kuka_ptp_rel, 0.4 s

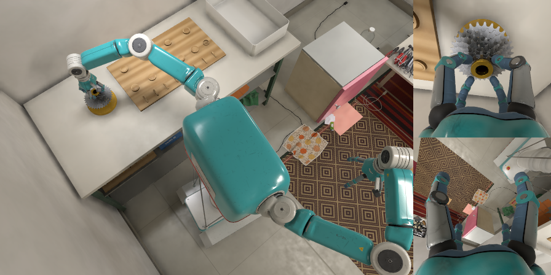R joints 113 84 -81 114 -60 98 145, 375 -304 282, 0 0 -100, 0 100 0, 126, tips 0 -73 123, 72 0 123, 0 72 123, -72 0 123. L joints 95 130 105 58 65 78 79, -364 644 115, 0 1 -100, -42 -91 -1, 48, tips 0 31 123, 31 0 123, 0 -31 123, -31 0 123. Torso joints 387. Base. Camera -237 -268 1332, 17 33 -93, 87 -49 -1

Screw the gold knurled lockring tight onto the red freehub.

L: PTP_REL {A1 2.24, A2 -0.22, A3 -3.54, A4 -0.12, A5 1.40, A6 0.82, A7 44.52}
L: GRIP(48.3)
